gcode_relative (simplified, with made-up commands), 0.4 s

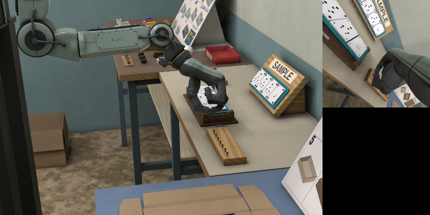R 512 17 59, 10 -43 -90, 97 23 0, 0, tips 22 47 129, 25 65 131, 8 53 85, -13 49 75. Base. Camera 528 -1388 619, -10 93 -36, 99 9 -4

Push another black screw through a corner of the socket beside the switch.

G91 G1 X-13.7 Y87.1 Z3.2
